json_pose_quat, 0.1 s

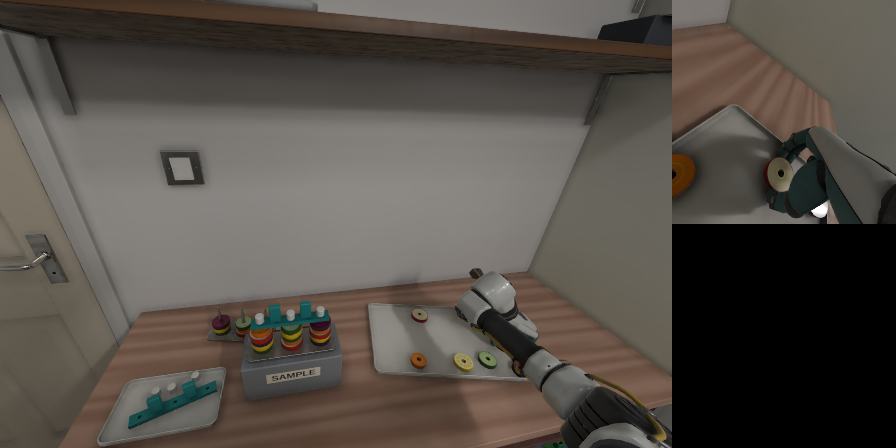R 295 -742 19, 0 1 -100, -48 -88 0, 45, tips 15 16 125, 24 77 126, 6 76 125, -10 40 66, -21 39 59. Base. Camera 109 -54 623, 76 -48 -44, -52 -86 4
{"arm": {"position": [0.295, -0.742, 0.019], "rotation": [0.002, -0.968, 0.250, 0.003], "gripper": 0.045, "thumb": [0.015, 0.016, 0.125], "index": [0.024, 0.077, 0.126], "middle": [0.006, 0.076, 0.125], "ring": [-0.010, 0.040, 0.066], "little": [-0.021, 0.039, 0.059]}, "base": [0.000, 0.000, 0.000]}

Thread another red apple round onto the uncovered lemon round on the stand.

{"arm": {"position": [0.295, -0.742, 0.027], "rotation": [0.003, -0.968, 0.250, 0.003], "gripper": 0.030, "thumb": [0.015, 0.015, 0.125], "index": [0.024, 0.071, 0.126], "middle": [0.006, 0.077, 0.125], "little": [-0.022, 0.039, 0.059]}}
